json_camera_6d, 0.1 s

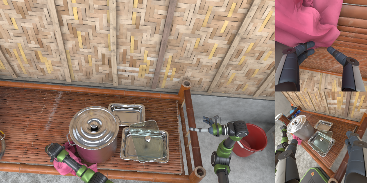R 371 198 1479, -70 -16 70, 71 -32 63, 126, tips 0 -75 146, 12 74 147, -12 74 147. L -579 420 1789, 7 20 98, -100 -4 8, 33, tips 0 25 144, 12 -25 146, -12 -25 146. Camera 1783, 7 -59 -80
{"right": {"position": [0.371, 0.198, 1.479], "rotation": [-0.121, -0.935, -0.332, 0.706, -0.317, 0.633], "gripper": 0.126, "thumb": [0.000, -0.075, 0.146], "index": [0.012, 0.074, 0.147], "middle": [-0.012, 0.074, 0.147]}, "left": {"position": [-0.579, 0.420, 1.789], "rotation": [-0.053, 0.979, -0.195, -0.996, -0.039, 0.078], "gripper": 0.033, "thumb": [0.000, 0.025, 0.144], "index": [0.012, -0.025, 0.146], "middle": [-0.012, -0.025, 0.146]}}

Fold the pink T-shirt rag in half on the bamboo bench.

{"right": {"position": [0.371, 0.198, 1.479], "rotation": [-0.121, -0.935, -0.333, 0.706, -0.317, 0.633], "gripper": 0.126, "thumb": [0.000, -0.075, 0.146], "index": [0.012, 0.074, 0.147], "middle": [-0.012, 0.074, 0.147]}, "left": {"position": [-0.578, 0.432, 1.806], "rotation": [-0.051, 0.981, -0.188, -0.996, -0.036, 0.082], "gripper": 0.040, "thumb": [0.000, 0.029, 0.145], "index": [0.012, -0.027, 0.146], "middle": [-0.012, -0.027, 0.147]}}
